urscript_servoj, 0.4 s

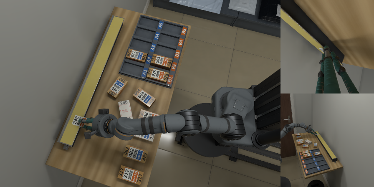R joints -66 56 48 55 -40 40 120, 804 183 14, 73 -15 -67, -65 13 -75, 26. Torso joints 606. Camera 516 374 1028, 3 -34 -94, -99 -10 0
servoj([-1.1524, 0.9749, 0.8362, 0.9680, -0.6911, 0.6903, 2.0879])
rq_move(204)
set_torso([0.606])

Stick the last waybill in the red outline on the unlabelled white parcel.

servoj([-1.1545, 0.9778, 0.8341, 0.9704, -0.6906, 0.6892, 2.0880])
rq_move(255)
